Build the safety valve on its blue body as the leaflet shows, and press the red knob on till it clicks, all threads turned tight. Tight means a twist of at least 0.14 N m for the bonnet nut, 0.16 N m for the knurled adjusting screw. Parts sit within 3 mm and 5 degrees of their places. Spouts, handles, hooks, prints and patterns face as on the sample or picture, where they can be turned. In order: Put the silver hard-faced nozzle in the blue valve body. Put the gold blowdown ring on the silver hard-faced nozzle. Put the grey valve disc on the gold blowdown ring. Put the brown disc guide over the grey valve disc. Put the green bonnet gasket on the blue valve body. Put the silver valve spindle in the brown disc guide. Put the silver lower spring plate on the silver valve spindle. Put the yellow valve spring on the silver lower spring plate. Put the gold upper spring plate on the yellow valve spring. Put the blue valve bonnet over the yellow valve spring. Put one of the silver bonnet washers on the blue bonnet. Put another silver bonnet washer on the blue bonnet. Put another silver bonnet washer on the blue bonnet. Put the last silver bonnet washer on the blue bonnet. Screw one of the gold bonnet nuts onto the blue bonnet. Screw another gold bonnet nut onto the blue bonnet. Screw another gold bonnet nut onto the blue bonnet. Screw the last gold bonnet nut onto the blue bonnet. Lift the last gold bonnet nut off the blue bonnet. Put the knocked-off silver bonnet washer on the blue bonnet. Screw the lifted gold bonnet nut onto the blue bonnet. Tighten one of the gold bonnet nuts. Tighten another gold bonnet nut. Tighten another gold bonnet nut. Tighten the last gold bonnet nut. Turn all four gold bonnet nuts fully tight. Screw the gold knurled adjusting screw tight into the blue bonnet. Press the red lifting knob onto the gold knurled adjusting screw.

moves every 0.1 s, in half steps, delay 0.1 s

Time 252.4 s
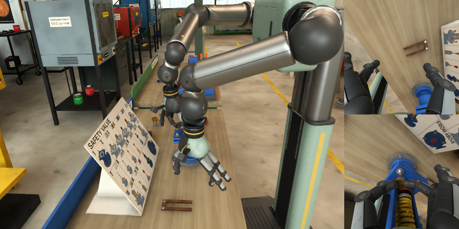C525 R498625489511599508441500581010t500483630i523578645m500511632r477584643e523523543 L511631416500600500414500551100t500560645i523398629m500442647r477399631e572527388

hold
hold
R501502504
R500506503
R501510501
R503510500
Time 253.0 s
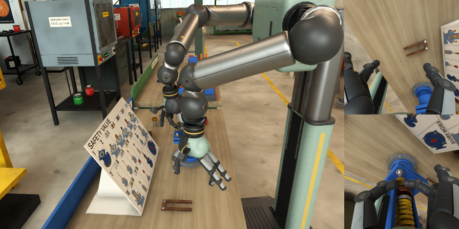C525 R498626489511599508442500581010t500483630i523578645m500511632r477584643e524523542 L511630416500600500414500551100t500560645i523398629m500442647r477399631e572527388

R501508501
R500508503
R503510503
R503510503
R503510503
